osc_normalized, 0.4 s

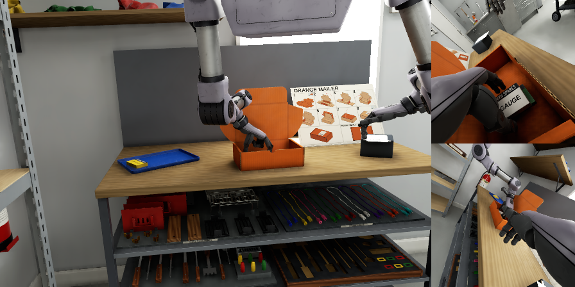R 417 -242 927, 2 31 -95, 7 95 31, 0, tips 56 104 74, 23 78 125, 5 73 129, -13 74 121, -40 102 103. L 442 177 834, 0 0 -100, -43 90 0, 71, tips 15 -3 124, 24 -89 125, 5 -90 125, -11 -40 66, -27 -38 59. Base. Camera -876 -109 1214, 92 32 -23, 32 -95 -4

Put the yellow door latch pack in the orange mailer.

[0.000, 0.000, 0.000, 0.000, 0.000, 0.000, 1.00, 0.000, 0.000, 0.000, 0.000, 0.000, 0.000, 0.000, 0.000, 0.000, 0.000, 0.000, 0.000, 0.000, 0.000, 0.000, -0.087, 0.125, 0.377, 0.000, -0.003, 0.014, -0.49, 0.000, 0.000, 0.000, 0.000, 0.000, 0.000, 0.000, 0.000, 0.000, 0.000, 0.000, 0.000, 0.000, 0.000, 0.000, 0.000, 0.000, 0.000]
